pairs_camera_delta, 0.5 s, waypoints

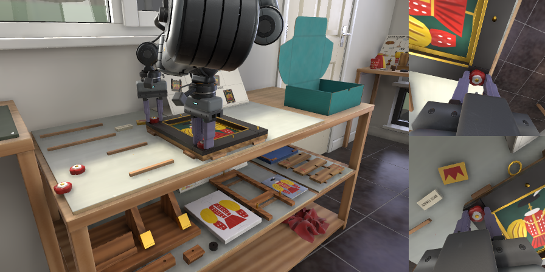R -172 -64 912, 1 93 36, 96 -11 26, 32. L -3 14 710, 0 93 37, 67 27 -69, 32. Base. Camera 326, -1 -93 -36

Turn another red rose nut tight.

R: position x=-2 y=-2 z=+2 rotation rx=+0.2 ry=+56.9 rz=+22.2 grip=-10 | L: position x=+2 y=-1 z=+0 rotation rx=+0.4 ry=+56.8 rz=+22.2 grip=-10 | base forward=+0 left=+0 turn_left=+0.0
